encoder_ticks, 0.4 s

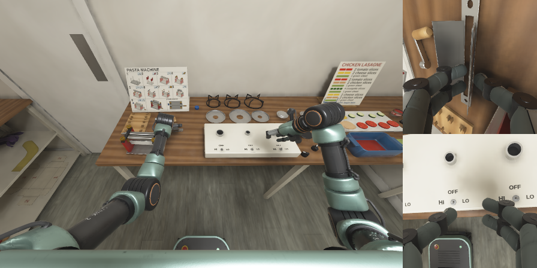R joints 18 34 117 41 -105 110, 528 -330 191, 40 10 -91, 0 -99 -11, 31, tips 0 -25 145, 12 23 146, -12 23 146. L joints 34 -8 64 -22 -67 11, 714 211 37, 53 20 -83, -84 -4 -54, 8, tips 0 13 145, 12 -12 147, -12 -12 147. Torso joints 772. Base. Head 0 49. Camera 132 -1 671, 65 0 -76, 0 -100 0
2257,2439,3383,2519,851,3299,31,0,-25,145,12,23,146,-12,23,146,2435,1951,2779,1803,1283,2178,8,0,13,145,12,-12,147,-12,-12,147,772,0,0,2048,2049,2606

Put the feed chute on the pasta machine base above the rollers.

2257,2439,3383,2519,851,3298,31,0,-25,145,12,23,146,-12,23,146,2434,1951,2779,1803,1283,2178,0,0,7,146,12,-4,147,-12,-4,147,772,0,0,2048,2050,2605
